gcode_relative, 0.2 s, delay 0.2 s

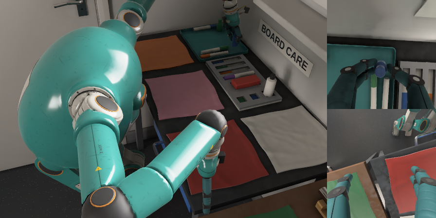R 370 -300 870, -1 0 -100, -13 99 0, 126, tips 0 -75 146, 12 74 147, -12 74 147. L 535 493 866, 28 11 -95, 37 -93 0, 20, tips 0 18 145, 12 -18 147, -12 -19 147. Base. Camera 306 -811 1622, -6 73 -68, 100 7 -1

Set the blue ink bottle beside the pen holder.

T2 G91 G1 X-14.4 Y-22.3 Z5.5 A0.0 B0.0 C0.0 S4.7
